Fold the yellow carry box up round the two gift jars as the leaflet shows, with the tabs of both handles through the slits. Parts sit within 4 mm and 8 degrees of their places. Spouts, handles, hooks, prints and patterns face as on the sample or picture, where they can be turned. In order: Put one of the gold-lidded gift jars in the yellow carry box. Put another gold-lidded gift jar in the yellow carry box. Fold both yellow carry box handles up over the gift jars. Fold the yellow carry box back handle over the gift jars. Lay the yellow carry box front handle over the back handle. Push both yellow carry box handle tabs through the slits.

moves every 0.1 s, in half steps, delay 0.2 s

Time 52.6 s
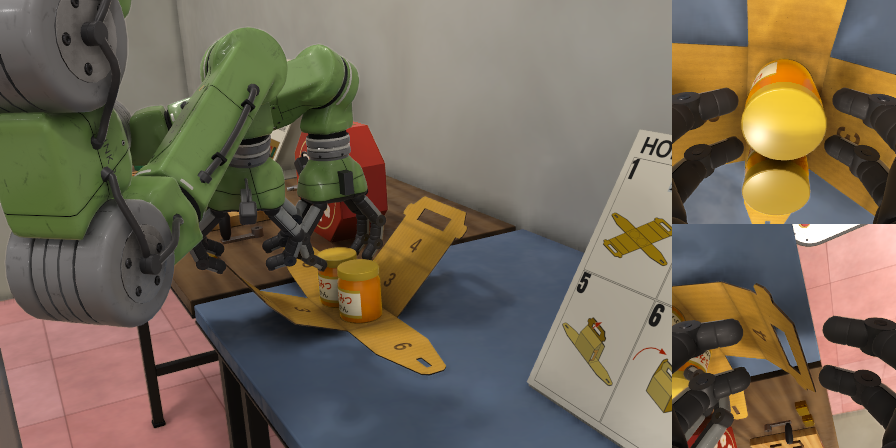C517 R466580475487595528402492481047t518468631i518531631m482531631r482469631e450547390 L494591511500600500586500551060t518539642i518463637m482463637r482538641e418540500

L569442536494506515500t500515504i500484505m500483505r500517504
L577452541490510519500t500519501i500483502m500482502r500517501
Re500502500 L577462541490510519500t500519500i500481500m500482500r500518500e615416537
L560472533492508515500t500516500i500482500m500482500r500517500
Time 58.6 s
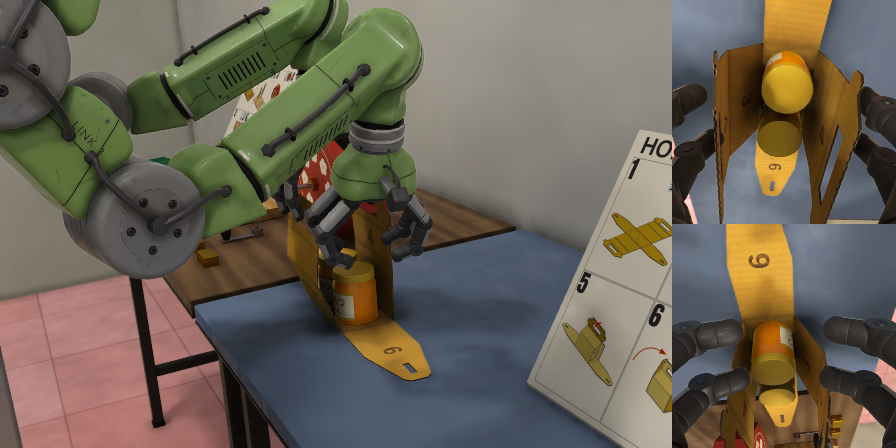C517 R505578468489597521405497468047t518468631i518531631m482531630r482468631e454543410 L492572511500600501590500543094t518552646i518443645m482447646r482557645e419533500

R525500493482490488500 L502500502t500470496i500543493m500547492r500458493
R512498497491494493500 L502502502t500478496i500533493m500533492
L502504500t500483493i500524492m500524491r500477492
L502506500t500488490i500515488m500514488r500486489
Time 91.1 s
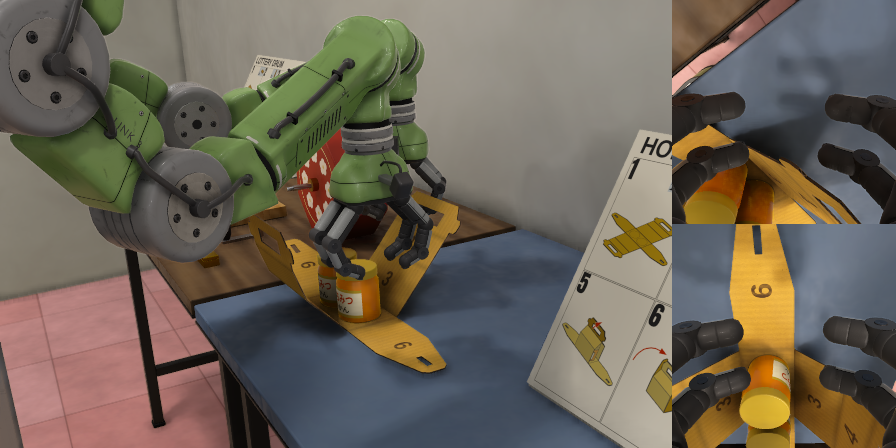C517 R506583471500600500410500457047t518469631i518531631m482532631r482469631e459542414 L518588538500600500598500481047t519532631i518469631m482469630r482531630e447540512

R496500496 Lt500502503i500496504m500496504r500503504
R479500490502502500500 Lt500503503
R457504481506504501500
R432508468508508503500 Lr500501501
R410510458511512505500e444504420
R402510455513512507500
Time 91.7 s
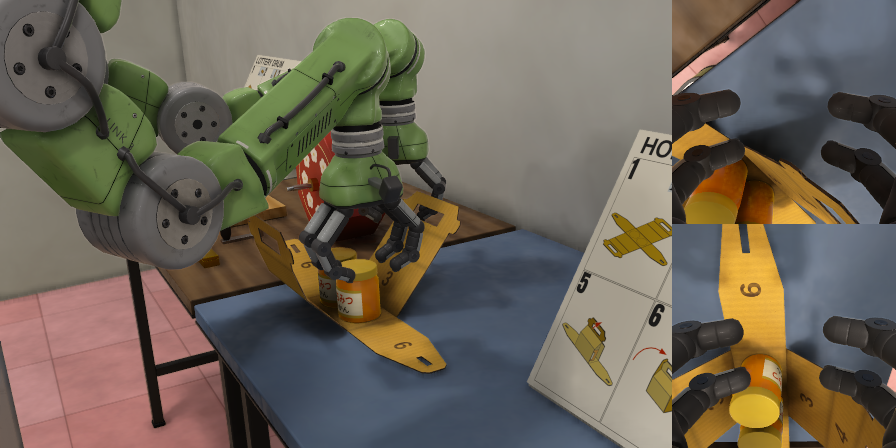C517 R501584469499600502409500458047t518469631i518531631m482532631r482469631e455543410 L518588539500600500598500481053t519534634i518465634m482465634r482534634e447540512

R405510459513512507500 Lt500500501
R408514475513512507500
R411516494513514507500
R420518520515514506500
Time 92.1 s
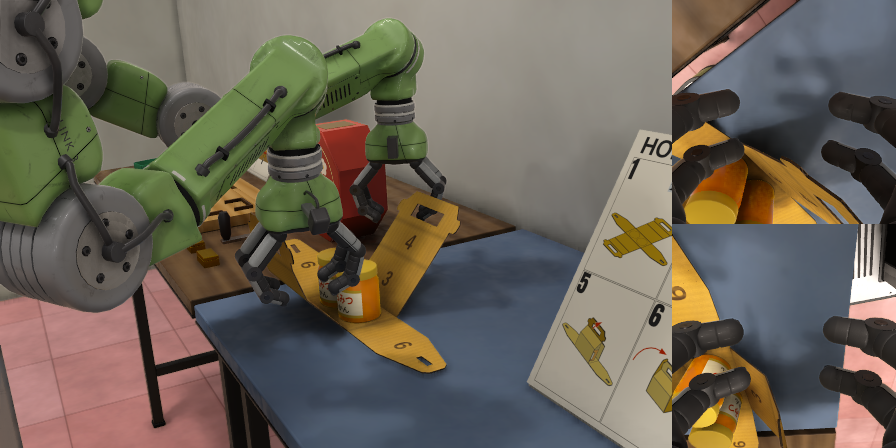C517 R482586460497599511406501466047t518469631i518531631m482532631r482469631e444544390 L518587538500600500598500481054t519535634i518465635m482465634r482535634e447540512

R427520543515514504500
R436518558515514504500
R445514563515512504500
R460508567511506505500
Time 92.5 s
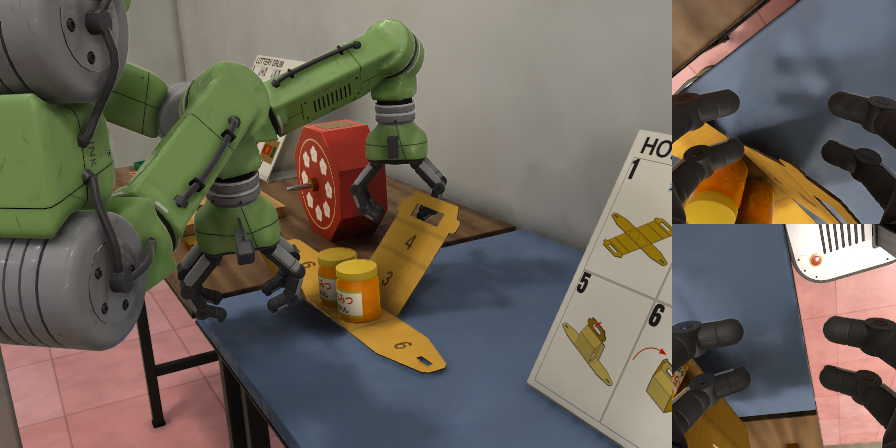C517 R465590464496598522403501476047t518469631i518531631m482532631r482469631e450546377 L518588538500600500598500481054t519534635i518465635m482465634r482535634e447540513

R473504566508502503500 L496498498
R487500558508500501500 L492492497500496500500
R497498545 L485486496500494500500
R508496531502500502500 L479480490500492500500
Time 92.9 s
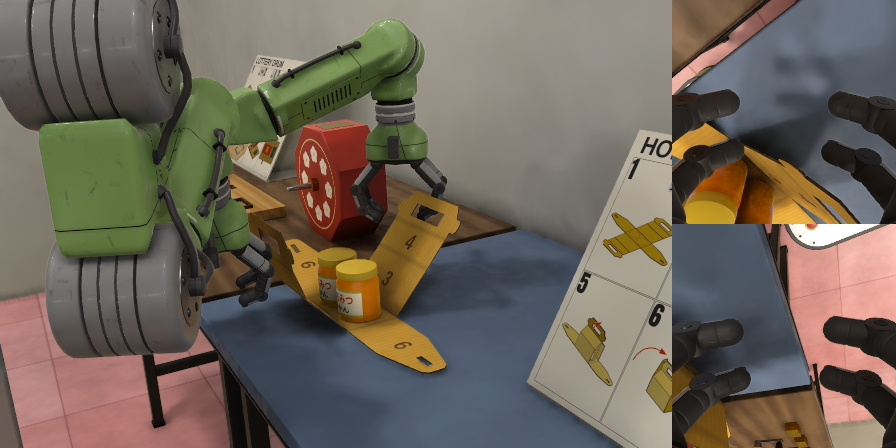C517 R456592478495595530402500481047t518469631i518531631m482532631r482469631e458551385 L518588538500600500598500481054t519534635i518465635m482465634r482535634e447540512

R516492518 L474476487500492500500
R524488513 L470476485500494500500
R526484515 L468478486
R528482515 L468480486
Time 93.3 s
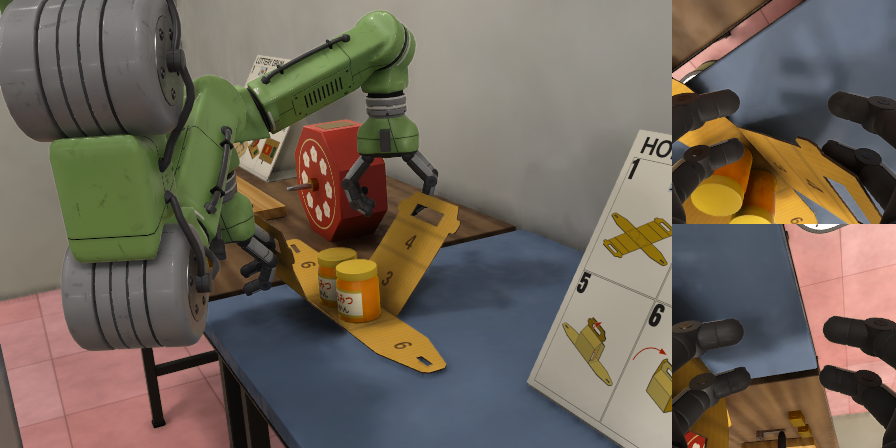C517 R457591485494595532402500481047t518469631i518531631m482532631r482469631e457553391 L514584537500600500599500486054t519534635i518465635m482465634r482535634e444540511

R528484513 L470484487
R528486513 L472486487500500500500
R526488513 L472488485502500498500
R523490511 L470488485503500494500
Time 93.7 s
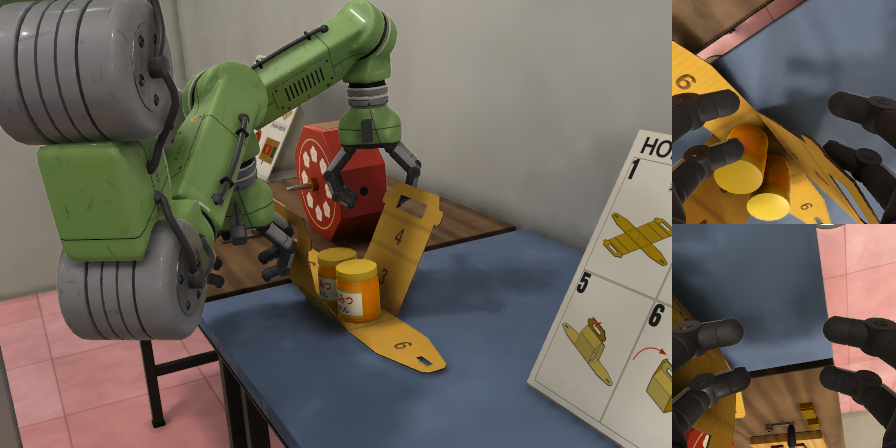C517 R463588488493595532402499481047t518469631i518531631m482532631r482469631e456553396 L508580534501600500599499487054t519534635i518465635m482465634r482535634e438539509

R523492511 L470488485505500491500
R523492511 L470490485505500489500
R523492511 L472494485505500487500
R523494511 L472496485507500487500
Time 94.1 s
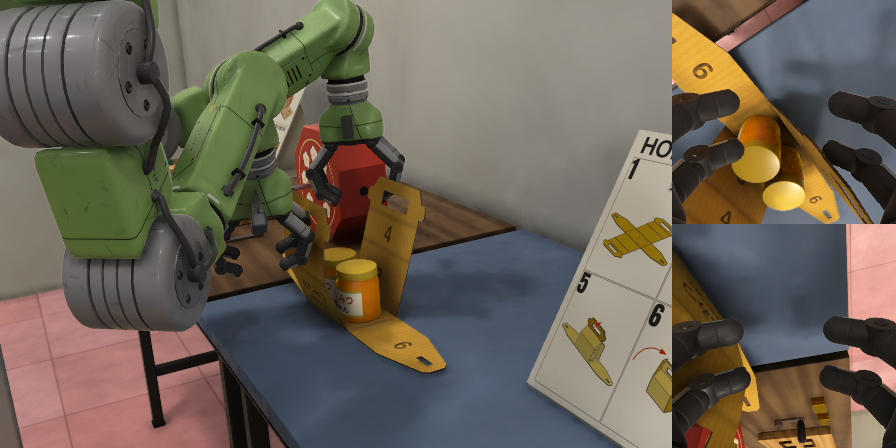C517 R469586491493595532402499481047t518469631i518531631m482532631r482469631e455554401 L502577531505600503599495487054t519534635i518465635m482465634r482535634e430541506

R525498511 L470496485507500487500
R526498513 L468498486507500487500
R523500511 L470498485507500487500
R519498510 L476500487505500489500
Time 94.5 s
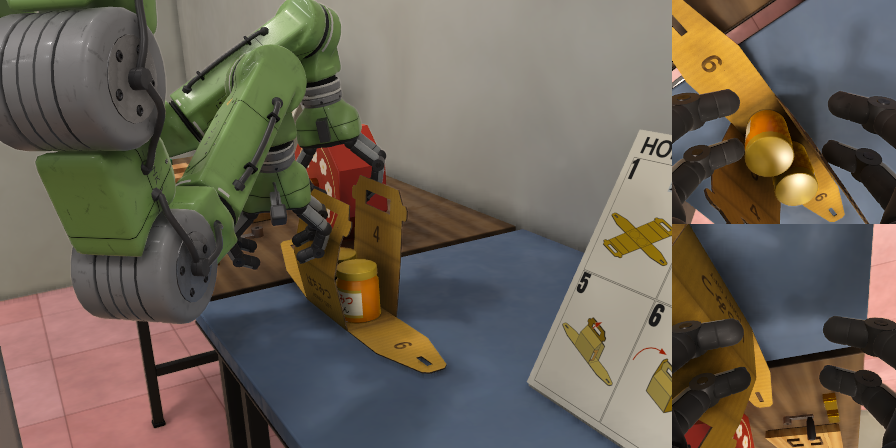C517 R475585494494595532402500481047t518469631i518531631m482532631r482469631e456554406 L496576528515599507598486487054t519534635i518465635m482465634r482535634e420545502

R513500505 L483500490503500494500
R506500501 L489498495502500496500
hold
Rr500499499
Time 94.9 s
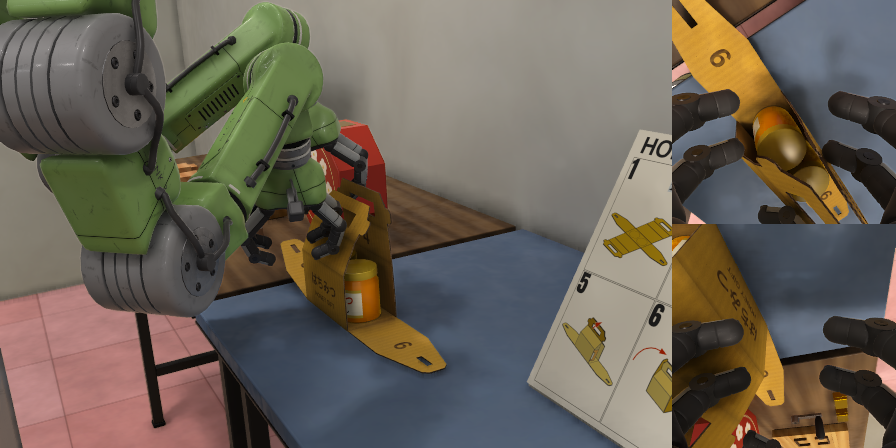C517 R479585496494595532402500481047t518469631i518531631m482532631r482469631e457554409 L492576526523597511597479487054t519534635i518465635m482465634r482535634e411548499

L500500498
hold
L498500496500496498500
L496500496498488498500
L495502495496480496500
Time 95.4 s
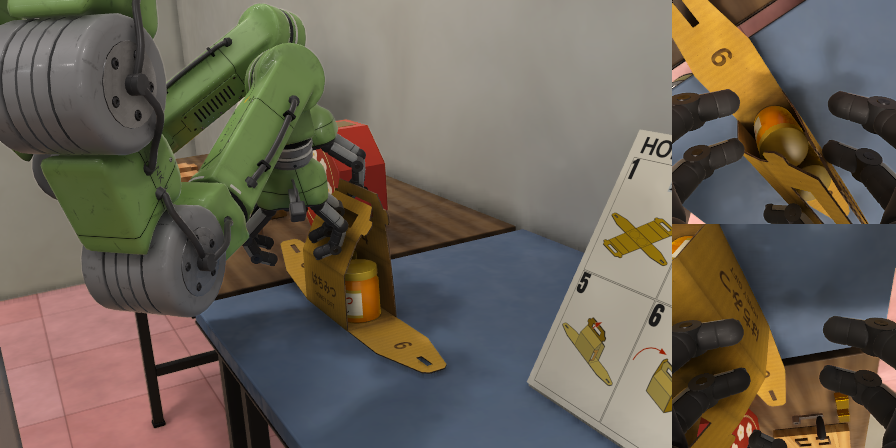C517 R479585496494595532402500481047t518469631i518531631m482532631r482469630e457554409 L491576526523597511597478487054t519534635i518465635m482465634r482535634e410548499

Rr500499501 L495502493495474493500
L495502491495470491500
L495502489493470493500
L495502489493470493500
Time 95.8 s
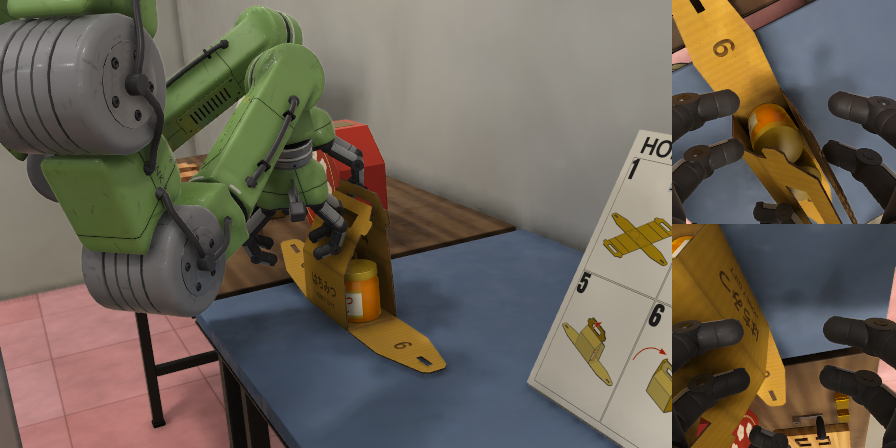C517 R479585496494595532402500481047t518469631i518531631m482532631r482468630e457554409 L491576525525596512597475500054t519534635i518465635m482465634r482535634e408549498

L497502488493470493500
L497502488493472493500
L499502488493472493500
R496498496 L497502492495476495500
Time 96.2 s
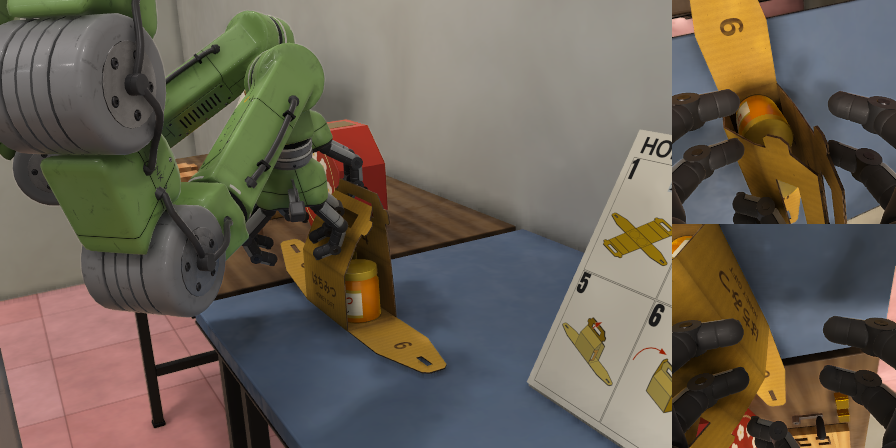C517 R479585496494595532402500481047t518469631i518531631m482532631r482468631e457554409 L490577523527595513592470524054t519534635i518465635m482465634r482535634e404548497

R493498489t500502500i500497500m500498500r500503500 L497500494496484496500
R489498477500498500500t500504500i500495500m500496500r500505500 L500500496498492498500
R490498463496496498500i500495500m500495500r500505500
R501498441492492497500t500506500i500495500m500495500r500505500
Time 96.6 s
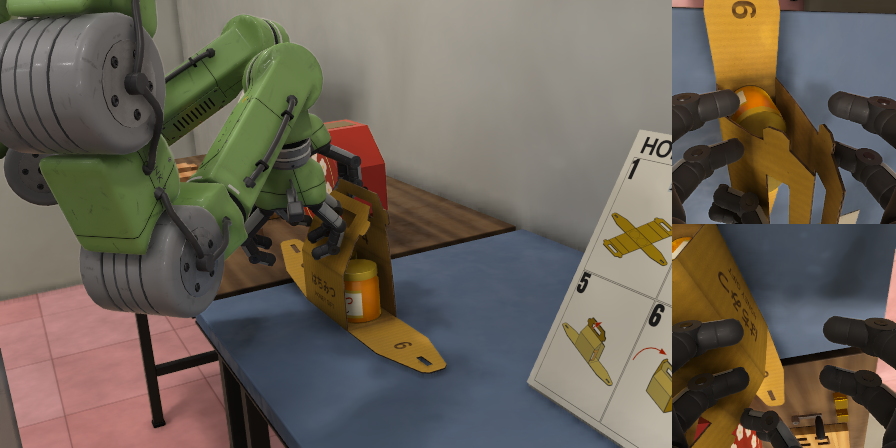C517 R479585495494595532402500482046t518469631i518531631m482531631r482468631e456554408 L490577521529595514586468540054t519534635i518465635m482465634r482535634e402548497

R517502421485488496500i500495500m500495500r500505500
R537510417481486496500m500496500r500504500
R553516421479484494500t500498500i500499500m500499500r500501500
R562522430479484492500t500502498i500494497m500493497r500506497
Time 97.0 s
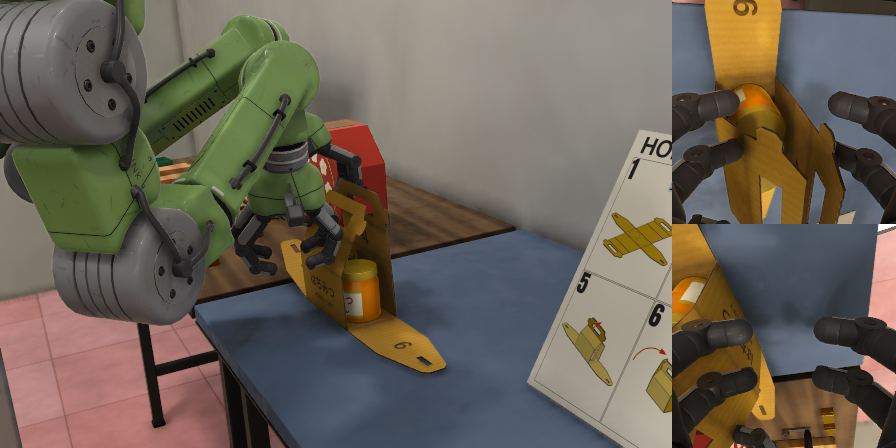C517 R479585483494596526403501476034t518475631i518525631m482526631r482474631e453552401 L490578521529595514585468541054t519534635i518465635m482465634r482535634e402548497

R565528440479484492500t500500499i500499500m500499500r500501500
R568538466481486492500t500502499i500496499m500496499r500504499
R568544494485488494500t500501501i500502501m500502501r500498501
R571552518487490495500i500502501
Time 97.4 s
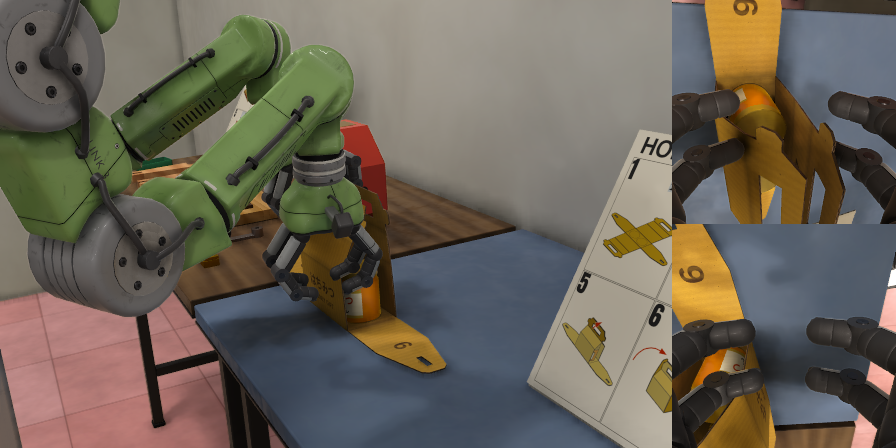C517 R492589468496599512406500465028t518476629i518521629m482521629r482479629e449548402 L490578521529595514585468541054t519534635i518465635m482465634r482535634e402548497

R570556532489494495500r500498501 Lm500501501
R556546532493496495500
R537532522
R517516510500498496500 Lm500501500
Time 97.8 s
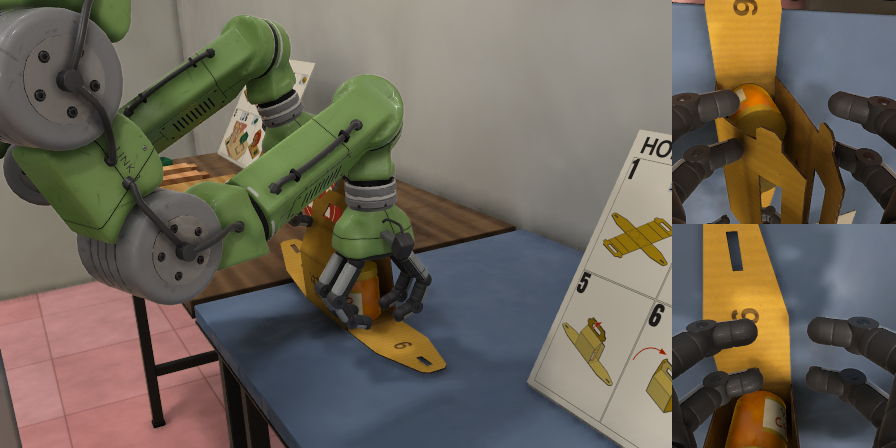C517 R507600470498600502409499458029t518477630i518522630m482522630r482477630e457551412 L490578521529595514585468541054t519534635i518465635m482465635r482535634e402548497

R504504504
hold
hold
R498508498 L500498498502500502500
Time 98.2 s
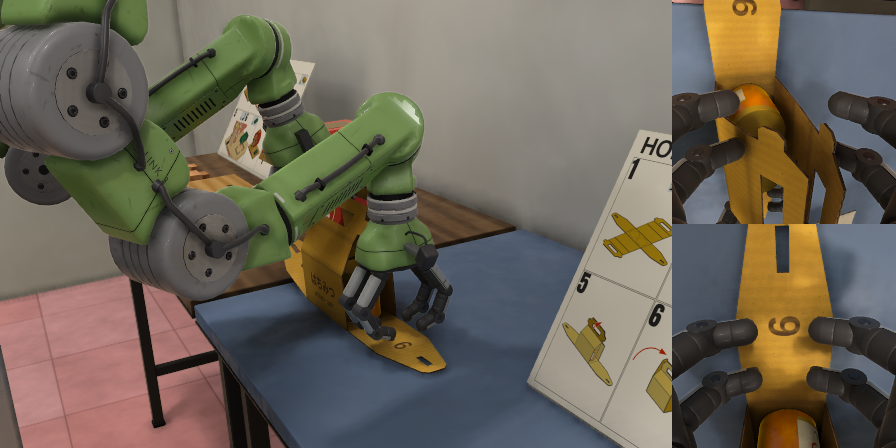C517 R512605473500600500410500456030t518477630i518523631m482523630r482477631e461552416 L490578521529595514585468541054t519534635i518465635m482465635r482535634e402548497

R498518498 L500498496506502501500m500500499
R500522498 L501498494508502503500
R500522498 L501498492511502505500
R500516498 L505496489511502505500
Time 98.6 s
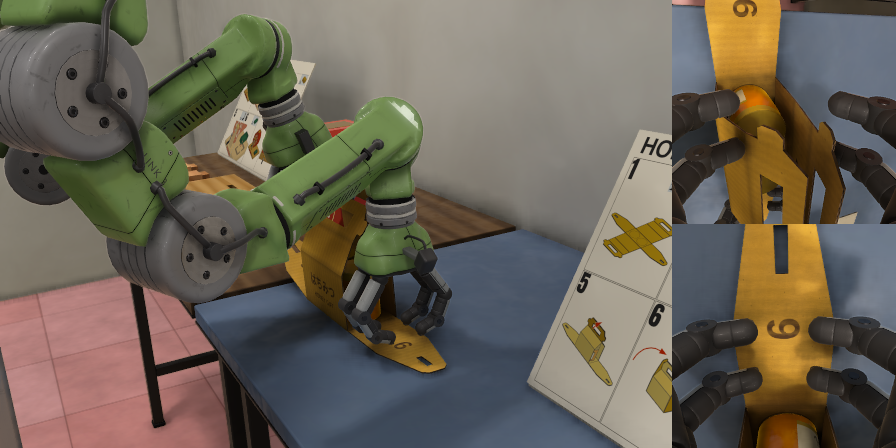C517 R512607473500600500410500456030t518477630i518523631m482523630r482477631e460553416 L490577521529595516586467540054t519534635i518465635m482465635r482535634e402548497

R498512498 L505498487509502505500
L508498481
L511500475
L511500477491498495500
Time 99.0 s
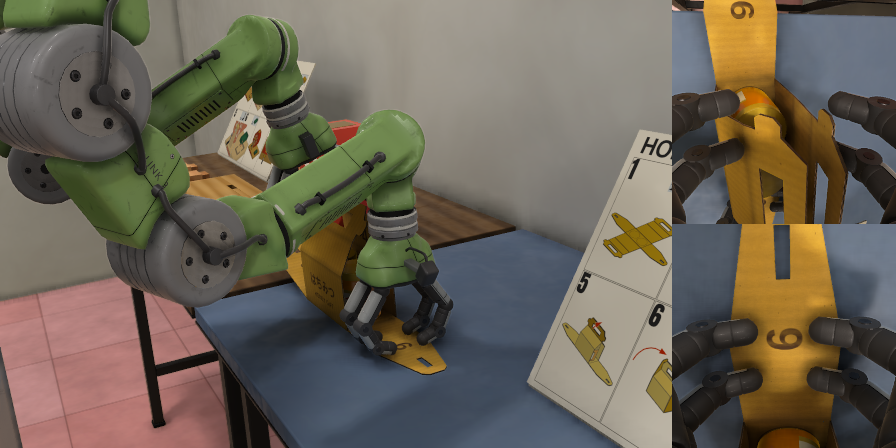C517 R512610473500600500410500457030t518477630i518523630m482523630r482477630e460553415 L491577519525594522587468537054t519534635i518465635m482465634r482535634e404548498

Rm500500501 L510500481483496492500
L505500487478498488500
Rt500499501 L503498492476498487500
Ri500500502 L502498496478498488500
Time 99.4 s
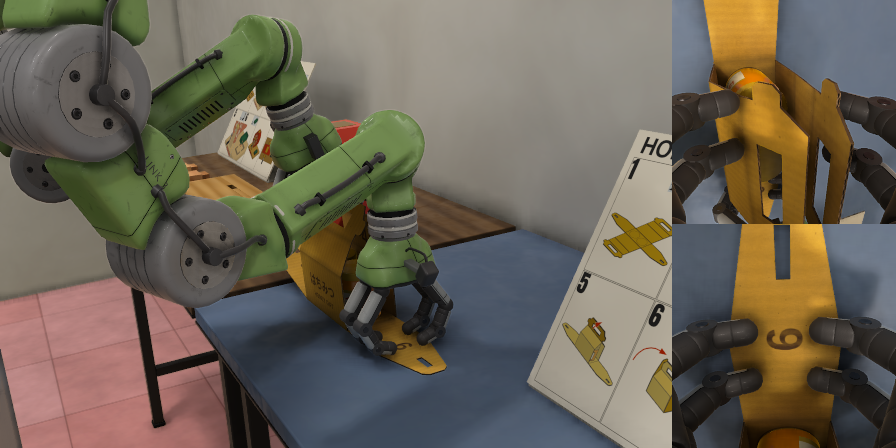C517 R512610473500600500410501457030t518477630i518523630m482523630r482477630e460553415 L493577514527595518586468540054t519535635i518465635m482465634r482535634e405548498

Rm500501502 L500498498485500492500
Ri500501502r500500501 L500498498491500495500
hold
Lt499500499i500501500
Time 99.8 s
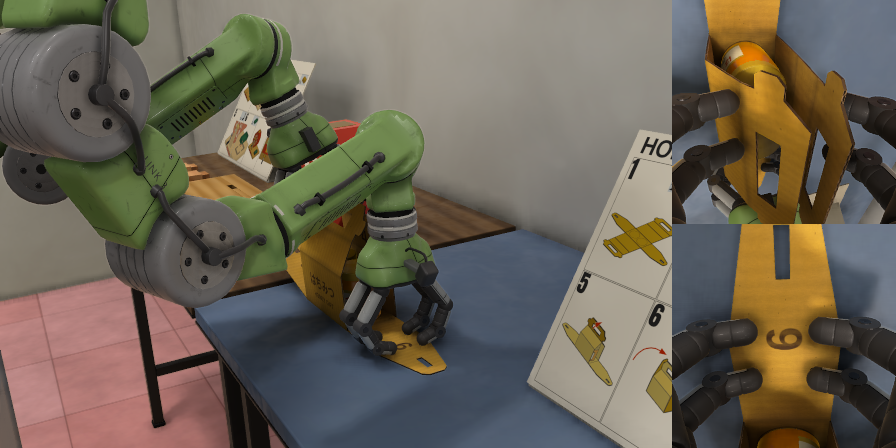C517 R512610472501600500410501457030t518477630i518523630m482523630r482477630e460553415 L493577513535594504583467545054t519535635i518465635m482465634r482535634e402548497

hold
Rr500499501
hold
L502500500t501500500
L502502502
Ri500502502m500502502
L500500500
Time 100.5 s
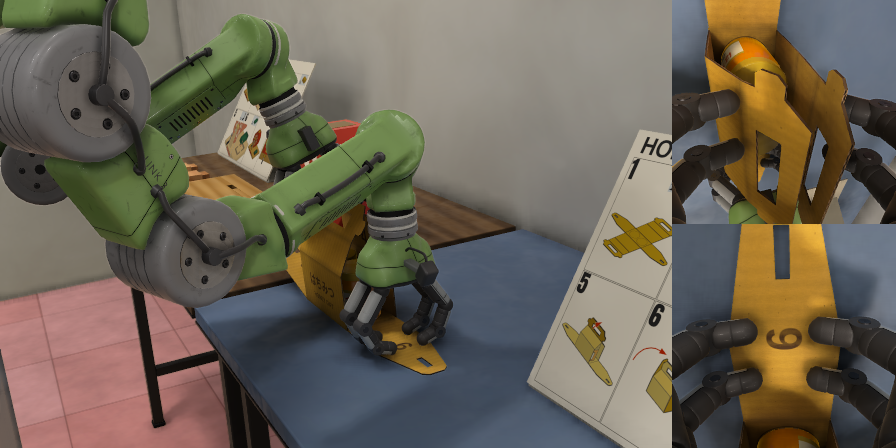C517 R512610472500600500410501457030t518477631i518523630m482523630r482477630e460553415 L494577512536593503583467546054t518535634i518465635m482465634r482535634e402548497

hold
hold
L502502498502500498500t500496497i500502498m500502499r500498499
L504506498t500492498i500512497m500512497r500488497
L502504498502500498500t500485495i500522492m500522492r500478492
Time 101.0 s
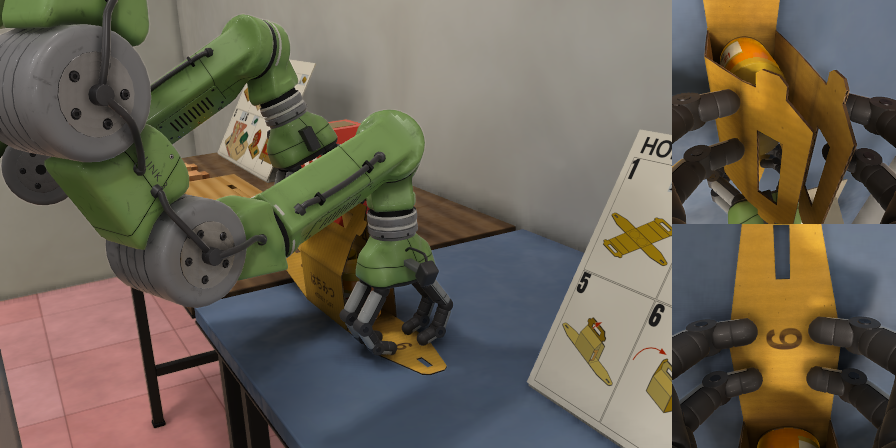C517 R512610472500600500410500456030t518477631i518523630m482523630r482477630e460553415 L494577512536593503583467546054t519535634i518465635m482465634r482535634e402548497

L502500500502500496500t500482494i500527489m500527488r500472488
L500498500502500496500i500520492m500519492r500481492
Ri500503502 L498498500502500496500t500493497i500511494m500510494r500490494
Rr500499502 L500496500502500496500t500502500i500498501m500494503r500505502
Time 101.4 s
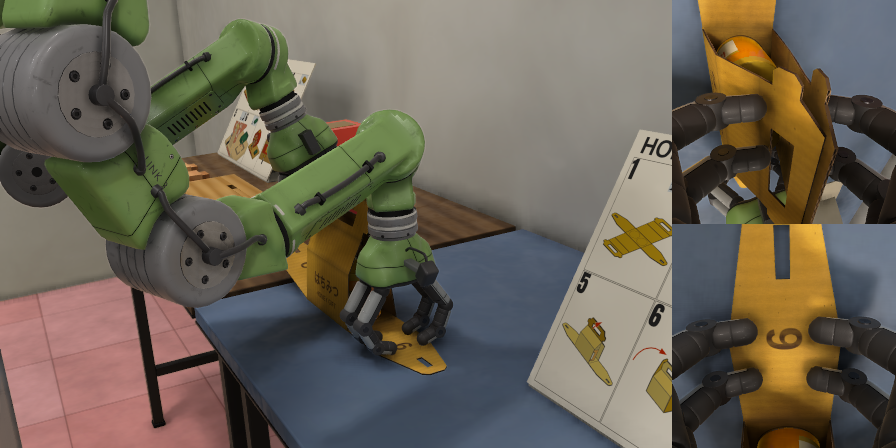C517 R512610473500600500410500456030t518477631i518523630m482523630r482477630e460553415 L494578512538592504582464545020t519521630i518485627m482488625r482512626e401549497

Rm500503503 L500496500504500496500t500506502i500493504m500489506r500510505
Li500494503m500490506
Rm500503502 L500500498502500498500i500495503m500495503r500505502
Rr500498501
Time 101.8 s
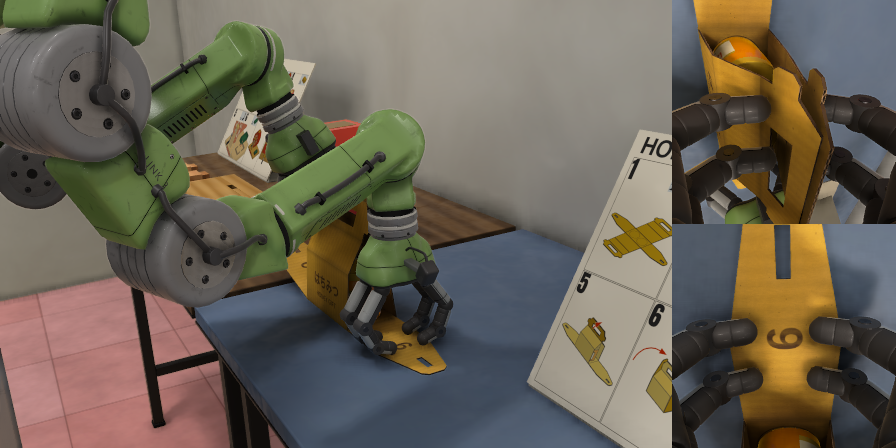C517 R512610473500600500410501456030t518477631i518523631m482523631r482478631e460553416 L494577512540591506581462545025t519523631i518483628m482486627r482516628e399549496

L500500500
Lt500499499r500499500
Rt500501500 Lt500495499m500498502r500501502
Lt500492498i500505499m500503500r500497500
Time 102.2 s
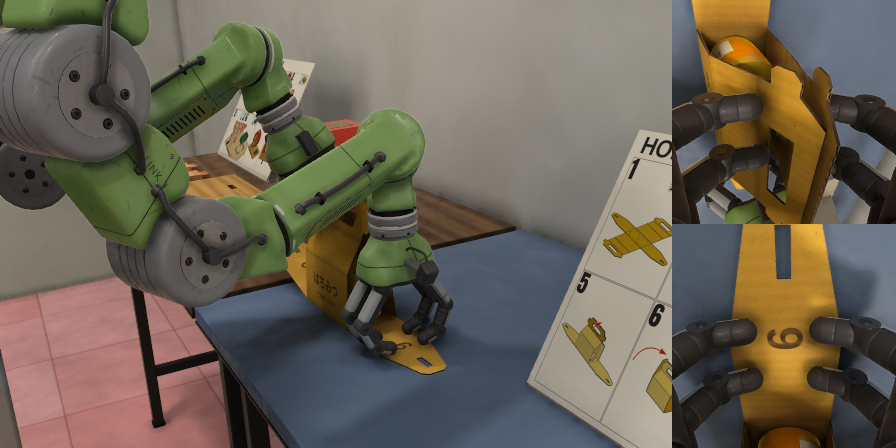C517 R512610473500600501410501456030t518477631i518523631m482523631r482478631e460553416 L495577512541591506580461545030t519525632i518480630m482483629r482519629e399549496

Lt500487495i500513494m500511495r500489495
L500502500502500502500t499484492i500521488m500519489r500481488
Rr500497501 L500502500504500504500t499484491i500521487m500520488r500481488
Rt500499500 L498500498505500505500t500485492i500520489m500514492r500486492
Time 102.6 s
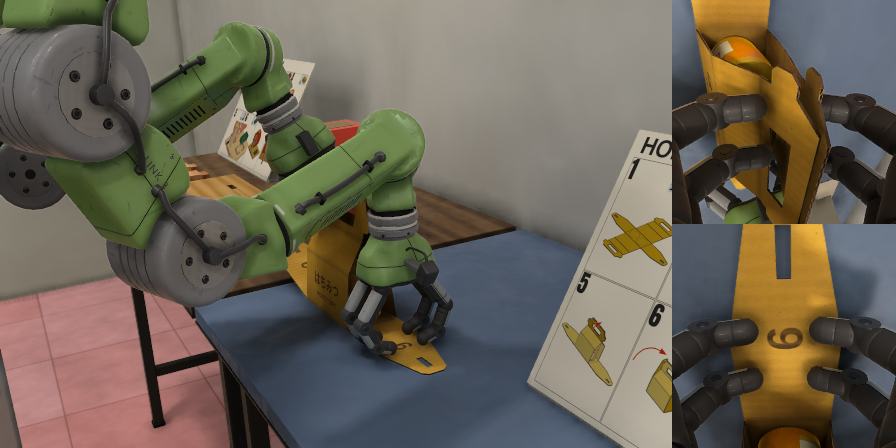C517 R512610473500600500410501456030t518478631i518523631m482523631r482478631e460553416 L495577512541591506581461545019t519518630i518484628m482488627r482513628e399549496

Lt501488494i500518491m500511495r500488495
L500496500502500504500t501491496i500516493m500511496r500488496
Lt500493498i500513495m500509498r500490497
Lt499496499i500508497m500505499r500494499
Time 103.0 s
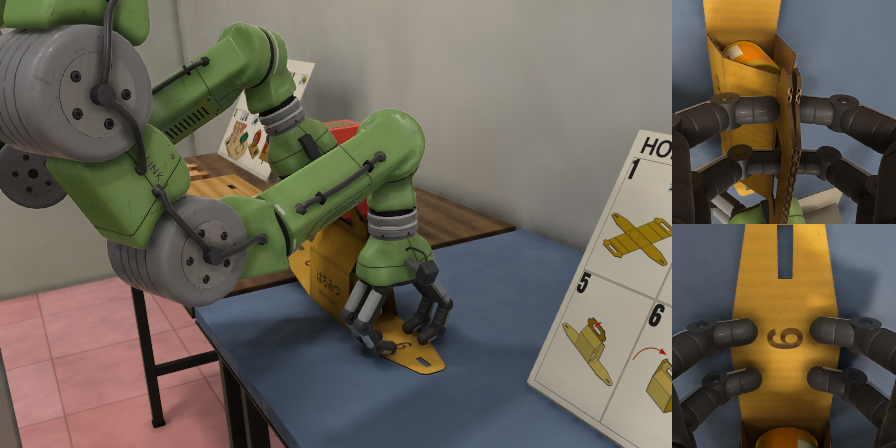C517 R512610473500600500410500457031t518477631i518523631m482523631r482477631e460553416 L494578512538592508582463544004t519510628i518490627m482495625r482507625e400549497

Lt499498499i500504498m500502500r500498499
Lt500499499i500502498m500500501r500499500
Rr500499501 Lt500500499i500501499m500498501r500501501
Lt500500499i500500499m500498501r500502501
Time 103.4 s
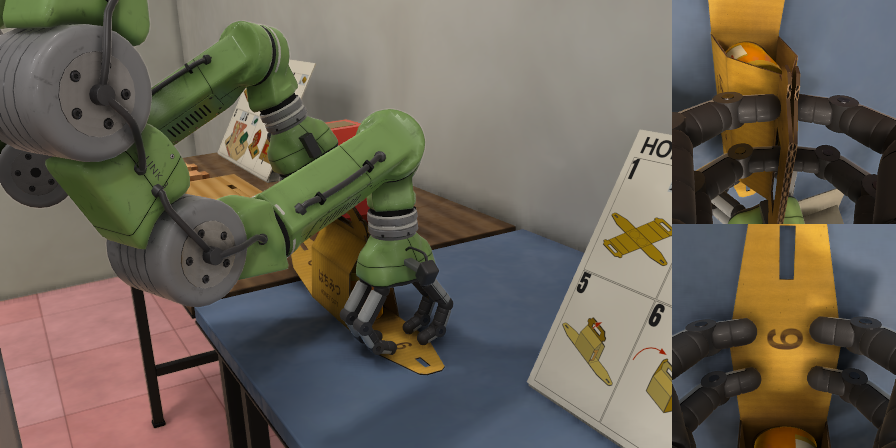C517 R512610473500600500410501457031t518477631i518523631m482523631r482476631e460553416 L494578513537593509582463543005t518511630i518490629m482494627r482507628e401549497

Lt500500499m500497501r500503501
Li500499500
Rr500500501 Li500499501m500498501r500502501
Ri500502503 Lt500498500m500498501r500502501
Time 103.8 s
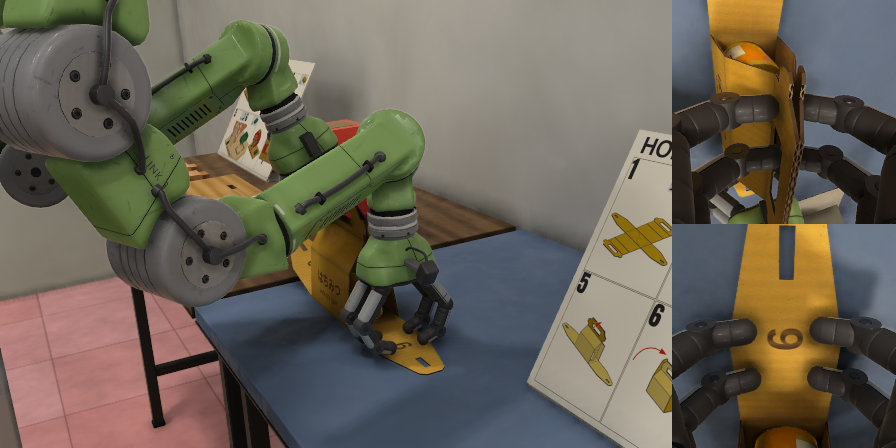C517 R512610473500600500410501456031t518477631i518523631m482523631r482476631e460553416 L494578512537593509582463543009t518514631i518489629m482492629r482509629e401549497

Lt500499500
Ri500501502r500500501 Lm500498501
Rr500501500 Lr500501500
L500500498500500502500t500498499i500501500m500500501r500500499
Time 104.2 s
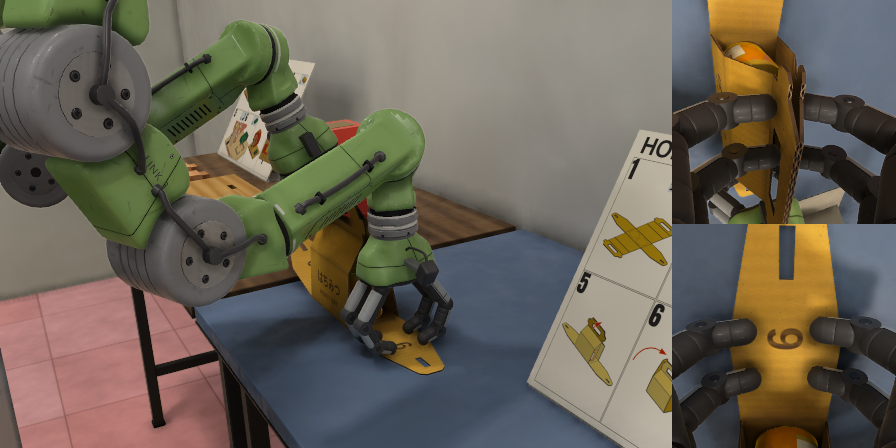C517 R512610473500600500410501457031t518477631i518523631m482523631r482476631e460553416 L494578512537593509582463543010t519514631i518488629m482490629r482511630e401549497

L500502500499504508500t500495497i500506497m500505497r500495497
Rm500502501 L500502500496510517500t500490494i500513493m500512493r500488493
L502502500495508525500t500485491i500519488m500517489r500482489
L504502502495504527500t500486491i500521486m500516489r500483489
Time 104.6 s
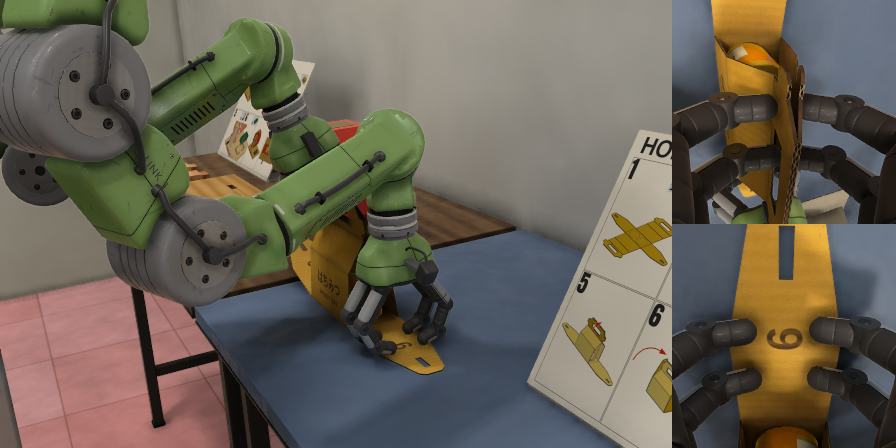C517 R512610473500600500410500457031t518477631i518523631m482523631r482477631e460553416 L494578512533594507585467542009t519513631i518488629m482492628r482509628e402548497

L506500503495502527500t500487492i500522485m500517489r500482489
Ri500502502 L504498504495500527500t500488493m500518489
Rt500501500 L502498502497500527500t500488493r500482488
L502500502499500522500t500487493i500521485m500519488r500481488
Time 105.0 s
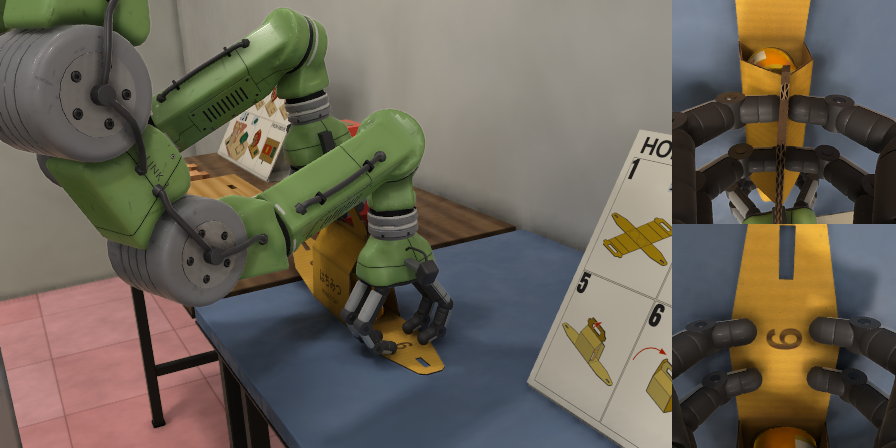C517 R512610473500600500410500457030t518477631i518523631m482523631r482477631e460553416 L494579512514599502591487540000t519508629i518492629m482495627r482506627e413544499

L502502502498500514500t500487492i500522484r500480487
Rm500503502 L500504500
hold
Li499523482m500520487
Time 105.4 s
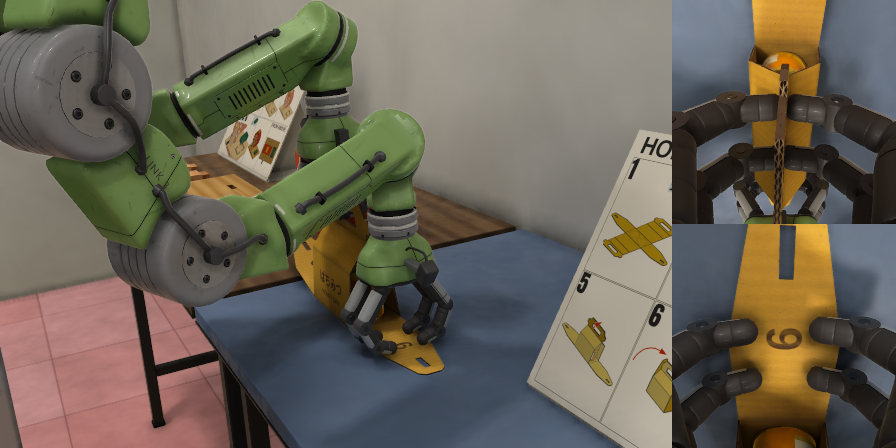C517 R512610473500600500410500457030t518477631i518523631m482523630r482477631e460553416 L494579513500600500592500540000t519507630i518492630m482495628r482506628e421539500

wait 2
L500506500500500504500
L502508502498502504500
L502508502498502504500
L502510502499500506500
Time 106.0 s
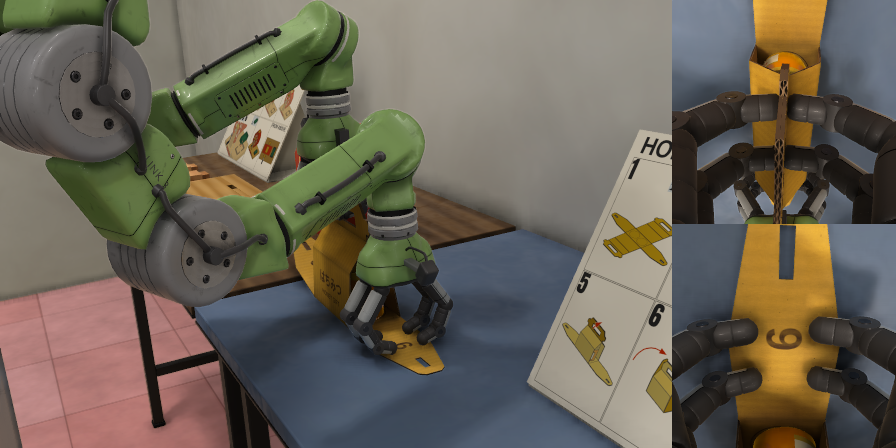C517 R512610473500600500410501457030t518477631i518523631m482523631r482477631e460553416 L494579513500600500592500539000t519507630i518492630m482495628r482506628e422538500

Ri500503502 L500512500
L498516500
L498518500500500502500
L498518500
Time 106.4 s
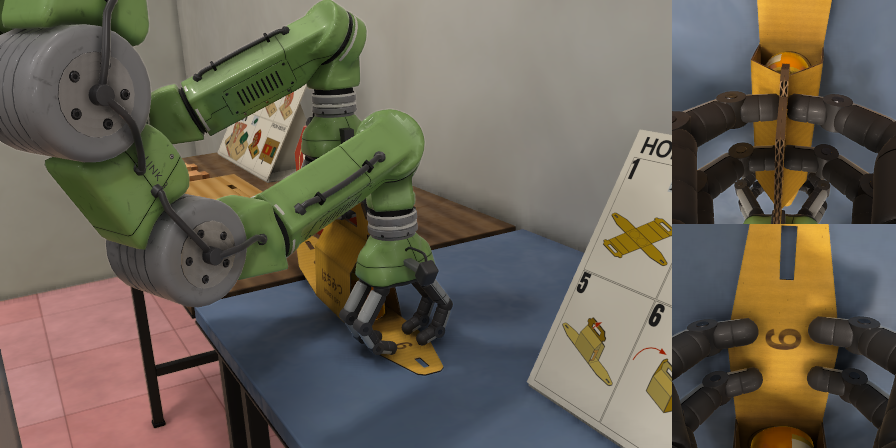C517 R512610473500600500410500457029t518477631i518523631m482523631r482477631e460553416 L495579513497600498592503538000t519507630i518492630m482495628r482506628e424537501

Lt500488493i499523481
Rt500499500
hold
hold
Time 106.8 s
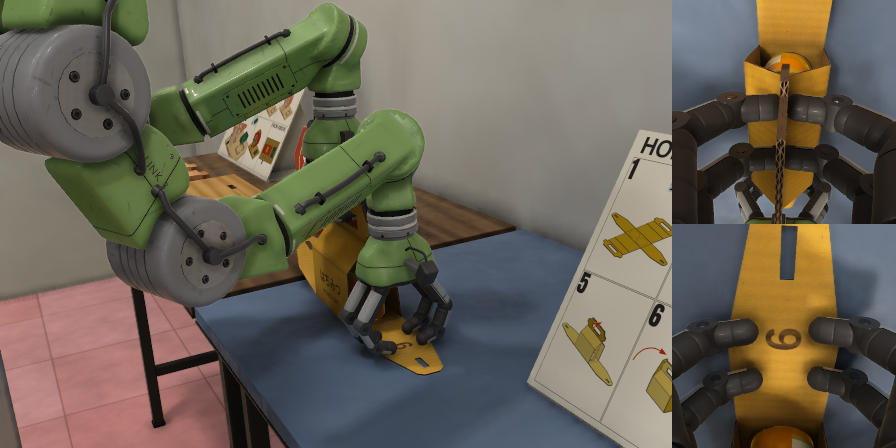C517 R512610473500600500410500457029t518478631i518523630m482523631r482477631e460553416 L495580513497600498592504538000t519507630i518492630m482495628r482506628e424538501

L500512500500500502500
Ri500504502 L502512502500502502500
L502512502
L504510502
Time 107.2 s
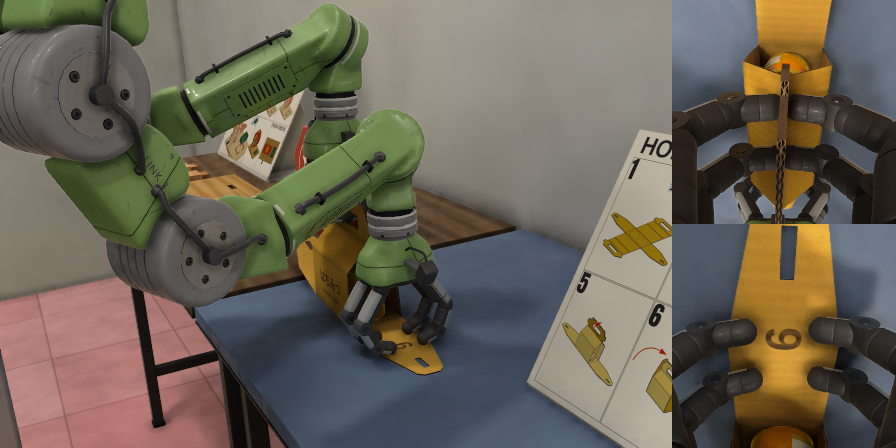C517 R512610473500600500410500457030t518477631i518523630m482523631r482477631e460553416 L496580513497600498593504538000t519507630i518492630m482495628r482506628e425538501

L504510504i499523480
Rr500499500 L504510504
hold
L498508500
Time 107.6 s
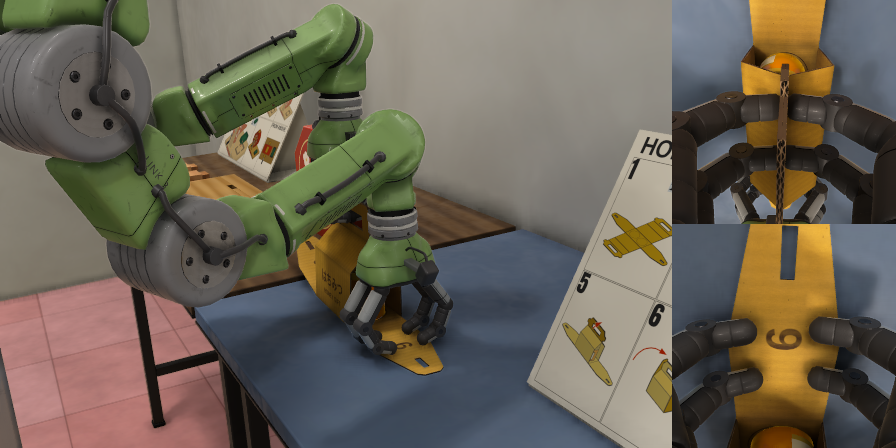C517 R512610473500600500410500457030t518477631i518523630m482523631r482477631e460553416 L497581514496600498593504537000t519507630i518492630m482495628r482506628e426538501

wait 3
L498508500
L500508500t500488493i499523479
Rt500501500 L500508502
hold
Ri500504503
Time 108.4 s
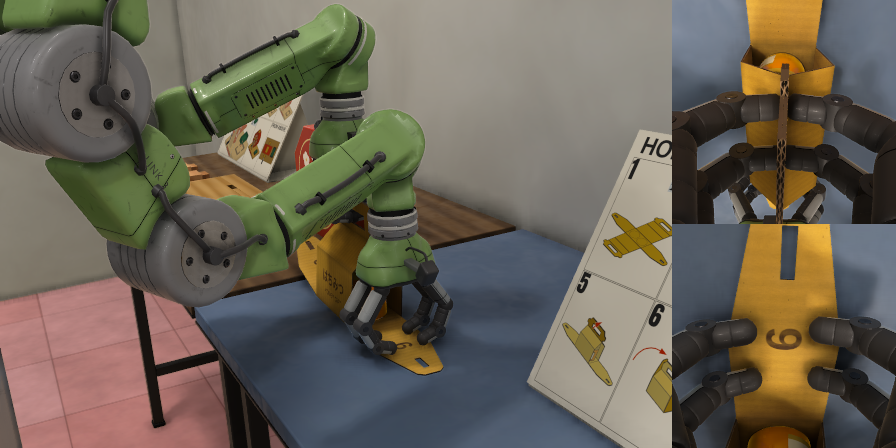C517 R512610473500600500410500457030t518477631i518523630m482523631r482477630e460553416 L498581514496600498593504537000t519507630i518492630m482495628r482506628e427538502

hold
Rt500499500m500502502
hold
L496508500
R498506496 L494508499t500489494i499524478
R498500496 L492508499
R496492498500502500500t500497500i500507503m500505502r500497500 L492508497
R486484504506516503500t500495500i500510501m500508501r500495500 L490508497
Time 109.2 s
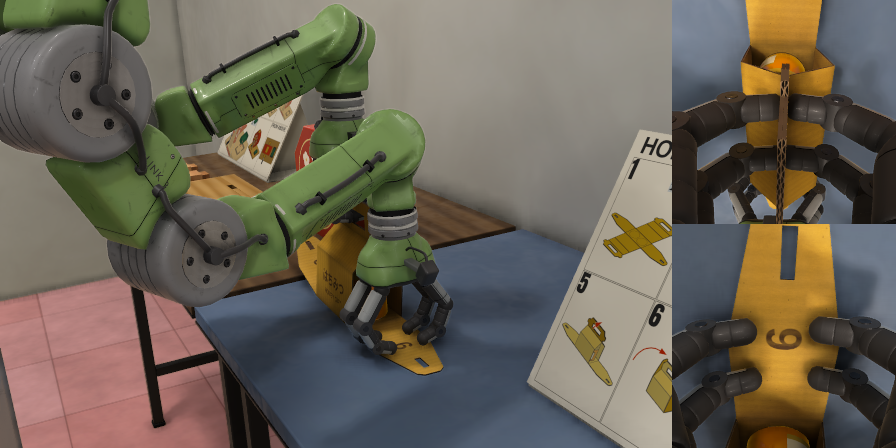C517 R512610473500600500410500457031t518477631i518523631m482523631r482477631e460553416 L497581514497600498593504537000t519507630i518492630m482495628r482506628e427538502

R475478511515532508500i500507500m500504499 L490508497
R464482516522548514500i500501498m500501498 L490508497
R456486521526560519500i500497498r500499500 L492508497
R452490524527566525500
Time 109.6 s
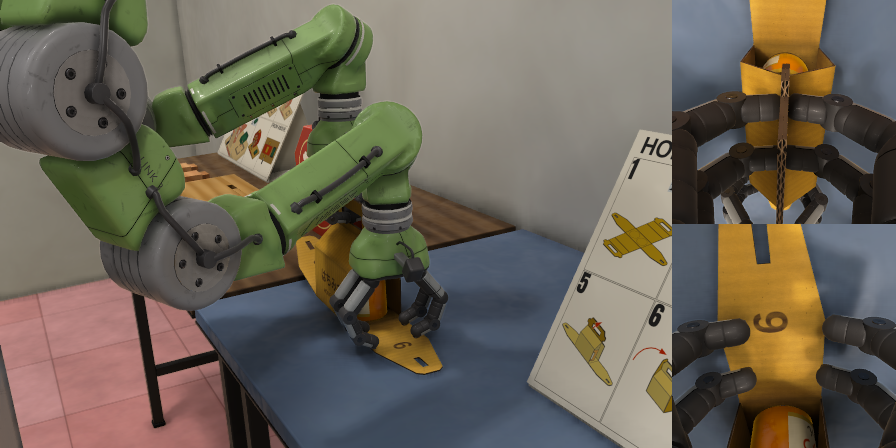C517 R508606474497600508404499472044t518472631i518532633m482529632r482472631e459553414 L496581514496600498593504537000t519507630i518492630m482495628r482506628e426538501

R453490526526566529500
R456492523522560530500
R460494523519548526500
R471496524512530517500
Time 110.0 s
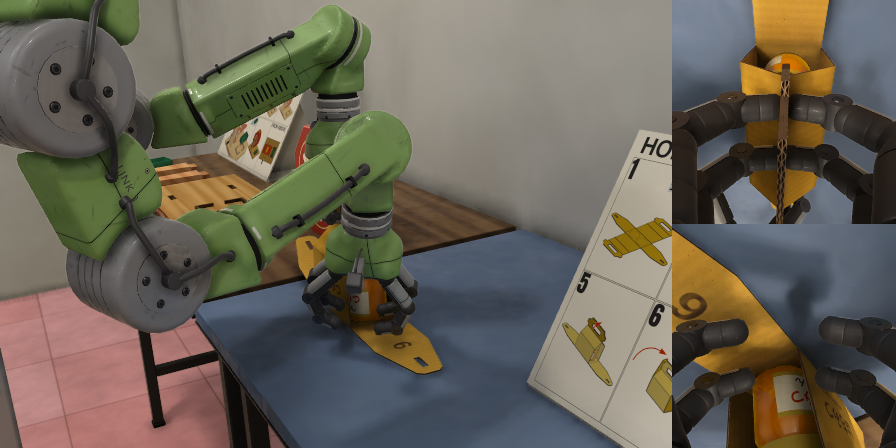C517 R498604480488595530403482517041t518472631i518529631m482528630r482472631e453555408 L496581513496600498593504537000t519507630i518492630m482495628r482506628e425538501

R480498522505512507500
R490500517
R493500513
R497500506 Li499524477
